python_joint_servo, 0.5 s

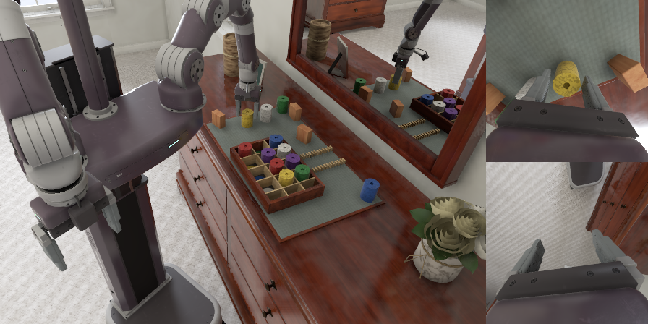R joints 16 -3 12 126 0 45 -16, 317 -262 361, 0 0 -100, 0 100 0, 94. L joints 102 49 31 82 1 17 15, -22 578 64, 0 0 -100, -88 -47 0, 62. Torso joints 947. Base. Camera 761 -384 877, -48 58 -65, 76 65 2
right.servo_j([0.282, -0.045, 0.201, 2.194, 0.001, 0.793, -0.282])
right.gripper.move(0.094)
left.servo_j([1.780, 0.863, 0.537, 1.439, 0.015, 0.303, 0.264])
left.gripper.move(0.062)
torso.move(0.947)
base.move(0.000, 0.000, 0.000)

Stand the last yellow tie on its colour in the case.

left.servo_j([1.781, 0.822, 0.538, 1.468, 0.019, 0.308, 0.258])
left.gripper.move(0.041)
